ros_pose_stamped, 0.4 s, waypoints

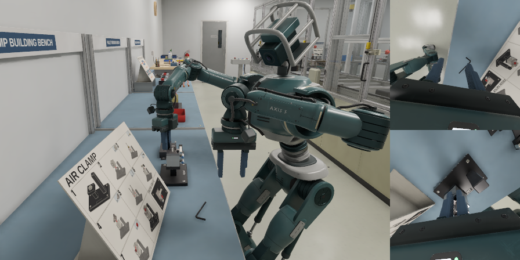R 499 -21 129, -1 1 -100, -70 -71 0, 9. L 382 358 180, 1 0 -100, 98 -21 1, 50. Base. Camera 661 1001 517, -25 -92 -30, -97 26 0
right_pose: {position: {x: 0.4990, y: -0.0212, z: 0.1291}, orientation: {x: -0.926, y: 0.379, z: 0.007, w: 0.001}}
right_gripper: {position: 0.0086}
left_pose: {position: {x: 0.3823, y: 0.3585, z: 0.1803}, orientation: {x: 0.779, y: 0.627, z: 0.005, w: 0.002}}
left_gripper: {position: 0.0499}
base: {forward: 0.0000, left: 0.0000, turn_left: 0.000}

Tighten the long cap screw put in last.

right_pose: {position: {x: 0.4998, y: -0.0210, z: 0.1291}, orientation: {x: -0.922, y: 0.387, z: 0.007, w: 0.001}}
right_gripper: {position: 0.0236}
left_pose: {position: {x: 0.3823, y: 0.3581, z: 0.1805}, orientation: {x: 0.779, y: 0.627, z: 0.005, w: 0.002}}
